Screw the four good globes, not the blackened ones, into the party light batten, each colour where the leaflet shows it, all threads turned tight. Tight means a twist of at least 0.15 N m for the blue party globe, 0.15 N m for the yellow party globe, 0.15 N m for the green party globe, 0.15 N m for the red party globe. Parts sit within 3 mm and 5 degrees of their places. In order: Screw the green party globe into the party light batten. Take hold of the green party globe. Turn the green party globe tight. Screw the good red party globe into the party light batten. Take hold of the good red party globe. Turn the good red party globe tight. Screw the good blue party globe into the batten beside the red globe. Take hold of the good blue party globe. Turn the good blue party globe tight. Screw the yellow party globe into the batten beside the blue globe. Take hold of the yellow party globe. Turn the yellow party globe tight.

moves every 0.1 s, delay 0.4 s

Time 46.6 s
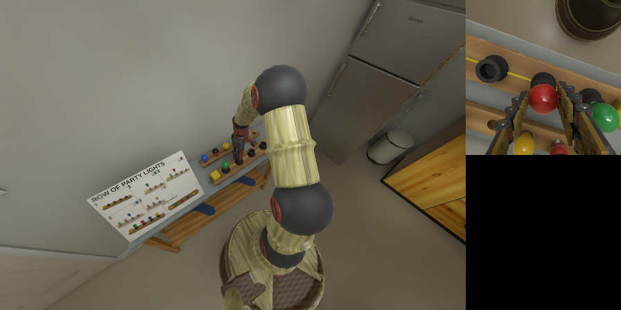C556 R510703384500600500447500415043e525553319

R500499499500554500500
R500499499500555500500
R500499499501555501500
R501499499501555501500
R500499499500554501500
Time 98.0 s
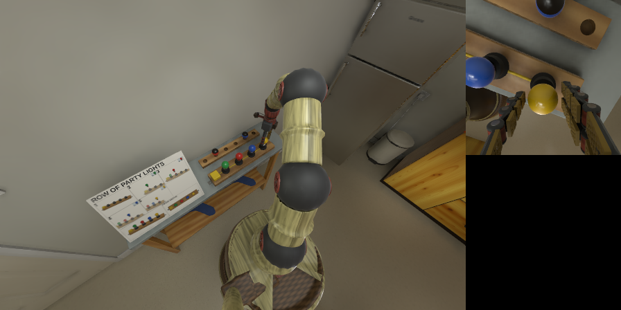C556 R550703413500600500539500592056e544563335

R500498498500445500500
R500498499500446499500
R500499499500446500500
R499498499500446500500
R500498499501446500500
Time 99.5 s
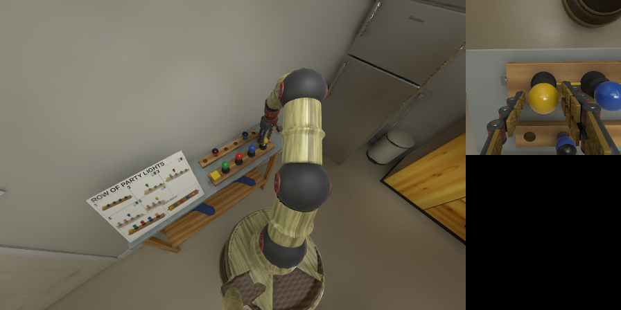C556 R550703413500600500422500437056e544563335

hold
hold
hold
hold
hold
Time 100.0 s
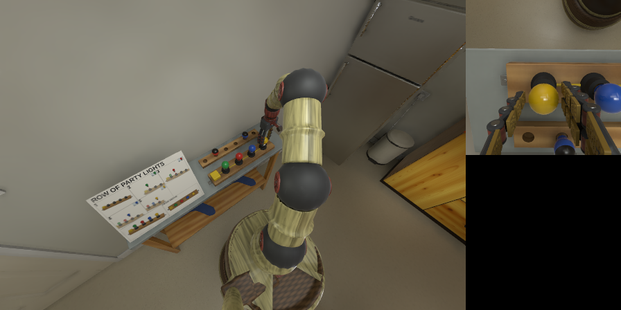C556 R550703413500600500423500437056e544563335

hold
hold
R500498499501500500496
R500498499501507500500
R500498499500519500500
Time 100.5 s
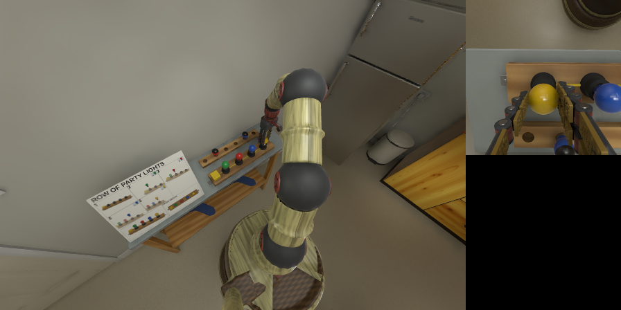C556 R550703413500600500422500437043e544563335

R500498499500533500500
R500498499500545500500
R500498499500552500500
R500498499500554500500
R500498499500554500500
R500498499500554500500
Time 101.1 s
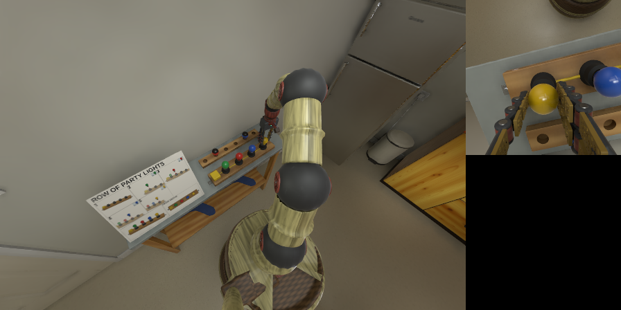C556 R550703413500600500403500475043e544563335

R500498499500554500500
R500498499500555500500
R500498499500555500500
R500498499500554500500
R500498499500554500500
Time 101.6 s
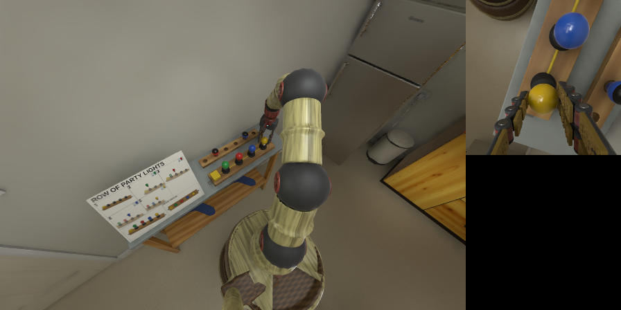C556 R550704413500600500419500558043e544564335

R500498499500554500500
R500498499500554500500
R500498499500554500500
R500498499500555500500
R500498499500555500500
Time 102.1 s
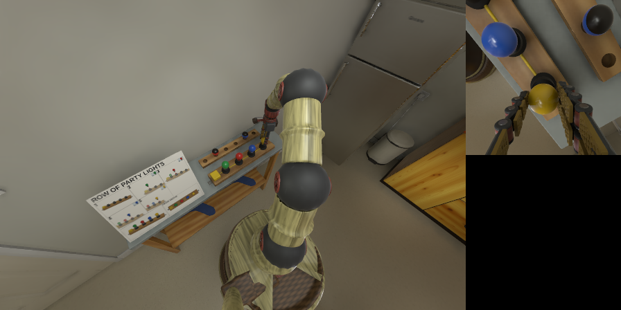C556 R550704413500600500513500599043e544564335

R500498499500549500500
R500498499500539500500
R500498499500526500513
R500498499500512500500
hold
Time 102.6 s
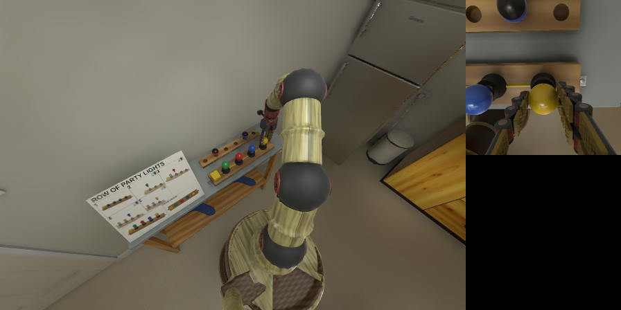C556 R550704413500600500584500554043e544564335

hold
hold
hold
R499498498500493500500
R499498499501480500500
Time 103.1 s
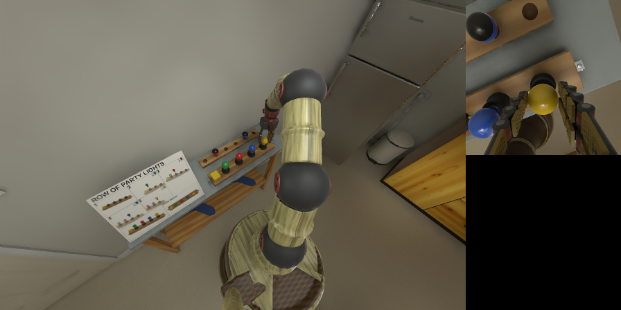C556 R550704413500600500597500525050e544564335

R499498499501465500500
R500498498500453500500
R500499498500446500500
R500499499500444500500
R500498499500444500500
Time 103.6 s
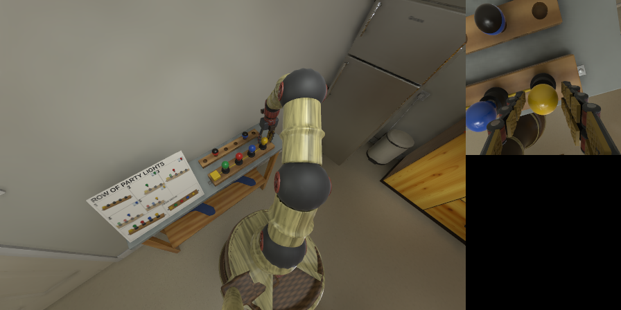C556 R550704413500600501590500543056e544564335

R500497499500444500500
R500498498501444500500
R499498498501444500500
R499498498501443499500
R500498499500443499500
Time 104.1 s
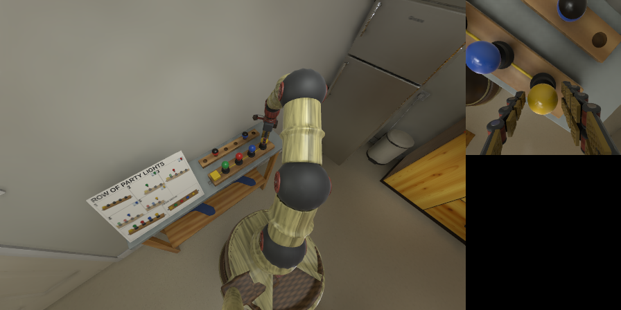C556 R550704413499600500516500599056e544564335

R500499499500444499500
R500499499500444500500
R499498499500444500500
R500498498500444500500
R500498499500449500500
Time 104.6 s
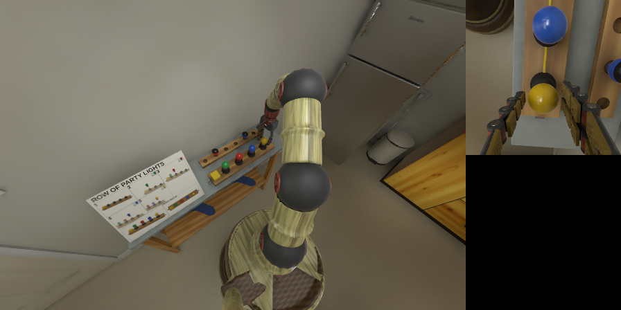C556 R550704413500600500424500565056e544564335

R500498499501459500500
R499498499501473500500
R499498498500487500500
hold
R500498499
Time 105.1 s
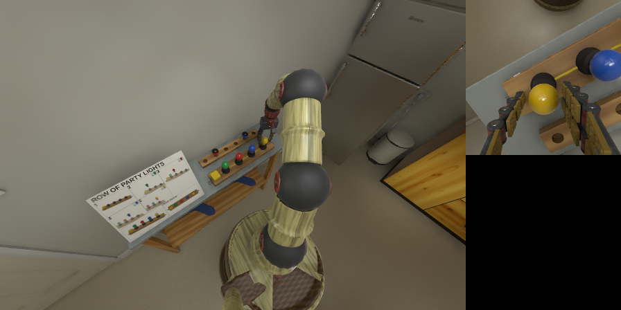C556 R550704413499600500403499475056e544564335

hold
R500498499501500500484
hold
hold
hold
hold
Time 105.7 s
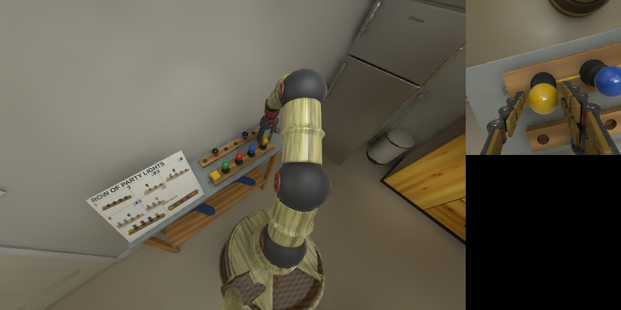C556 R550704413499600500409499459056e544564335

hold
hold
hold
R500498499500508499496
R500498499500521500500
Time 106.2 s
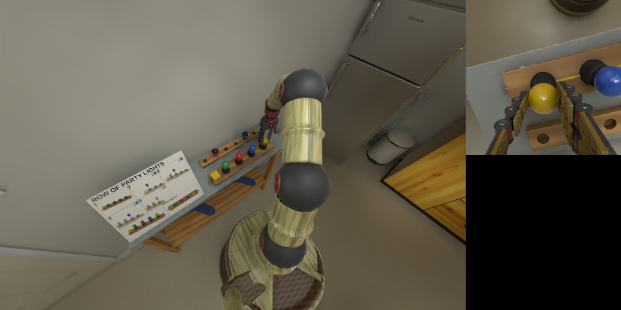C556 R550704413499600501409500459043e544564335

R500498499500535500500
R500498499500546500500
R500498499500554500500
R500498499500556500500
R499498499500556500500
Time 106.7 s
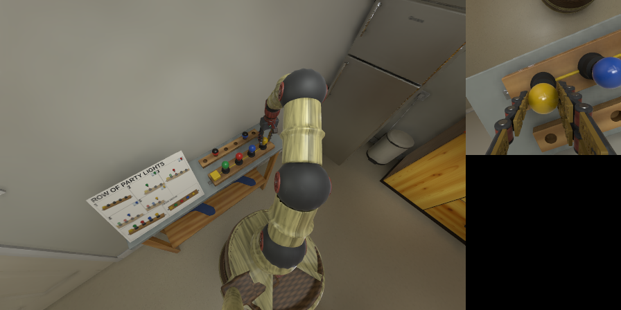C556 R550704413499600500403500477043e544564335

R499498499500556500500
R499498499500557501500
R499498499500557501500
R499498499500557500500
R499498499500556500500
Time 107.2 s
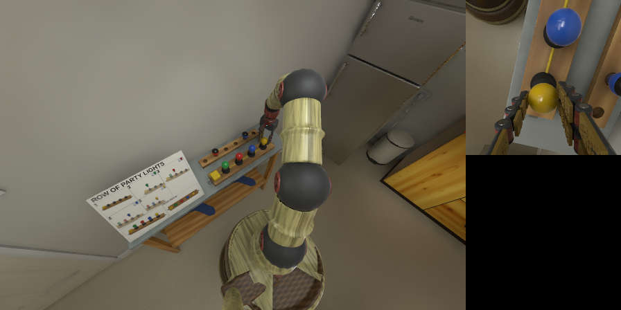C556 R550704413500600500426500567043e544564335

R499498499500556500500
R499498499500557500500
R499498500500553500500
R499498500500546500500
R499498500500538501500
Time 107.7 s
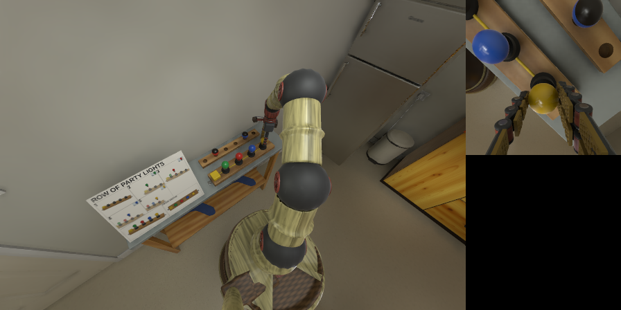C556 R550704413500600500518500598043e544564335

R500498500500530501500
R500498500500523500500
R500498500500519500500
R500498500500515501500
R500498500501512501500
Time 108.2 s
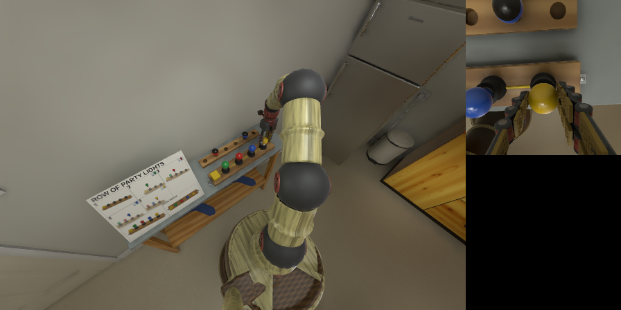C556 R550704413500600500587500549043e544564336

R500498500501508501500
hold
R500498500500502500500
hold
hold
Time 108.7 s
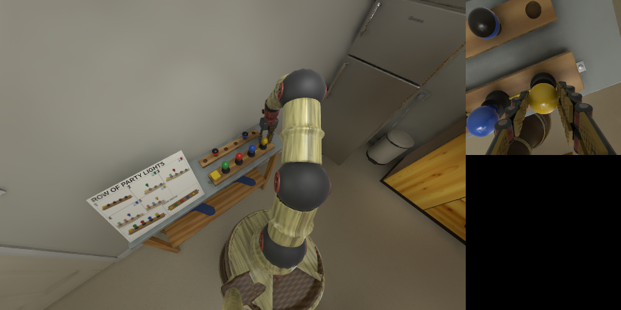C556 R550704413500600500596500527043e544564336

hold
R500498499500500500500
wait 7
R500498498500500500522
hold
hold
hold
hold
R499498499
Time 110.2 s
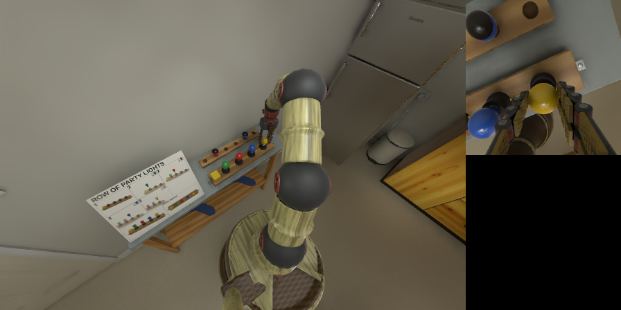C556 R550704413500600500597500525043e544564335

hold
hold
hold
hold
R500491499501500500500
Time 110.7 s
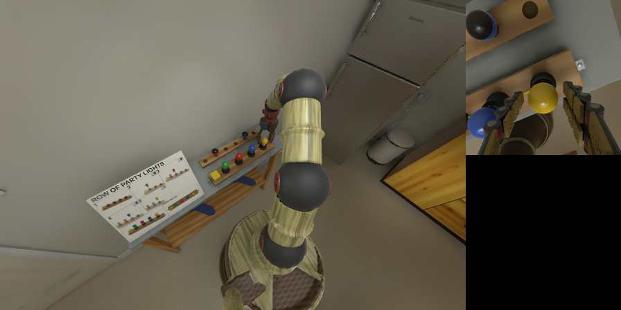C556 R550704413500600500597500525065e544564335

R500483499
R500471499
R500465499501500500500
R500464500509500500500
R500471499518500499500
R500473498524500498500
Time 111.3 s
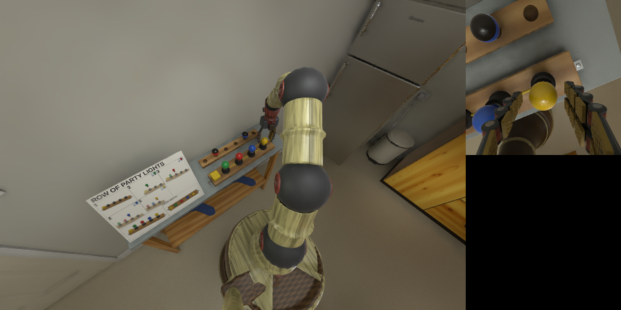C556 R550699413500600500597500525065e543561332

R500473500526500497500
R500473501527500497500
R499474501527500498500
R501473501527501498500
R501473501527501498500
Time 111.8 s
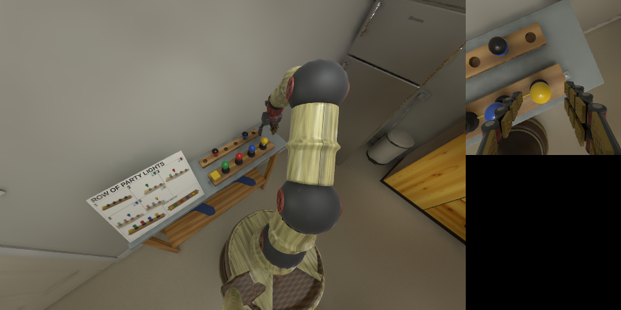C556 R550685414502596527597491524065e542550318

R500475500525500498500
R500478499521499498500
R501484500515500498500
R501490500510500499500
R500494500505500500500
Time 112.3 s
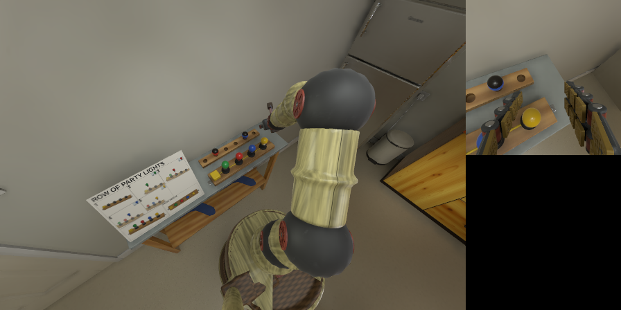C556 R550672415506573569596478516065e540544299

hold
hold
hold
hold
hold
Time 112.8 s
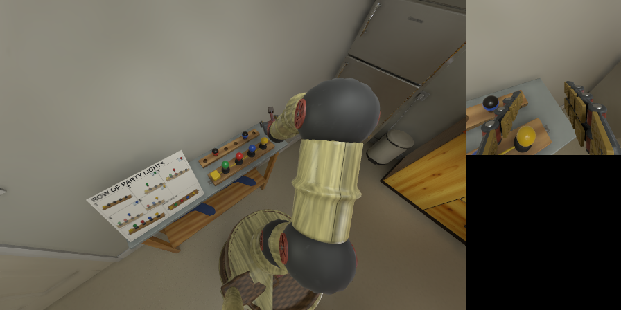C556 R550666416507557582596473511065e540544294

hold
hold
hold
hold
hold
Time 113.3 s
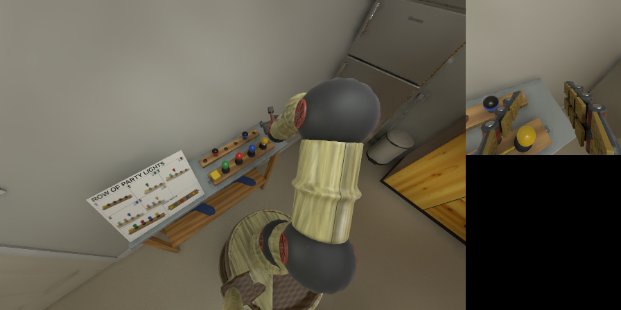C556 R550666416507557582596473511065e540544293

hold
hold
hold
hold
hold
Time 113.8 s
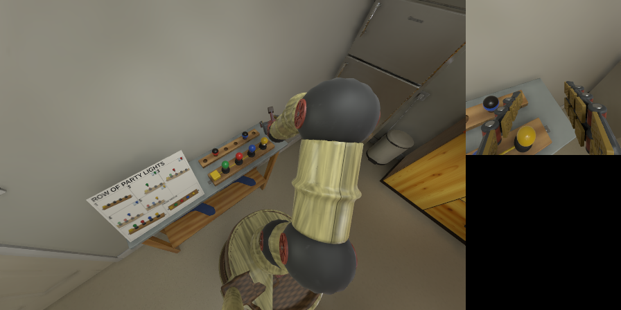C556 R550666416507557582596473511065e540544293

done
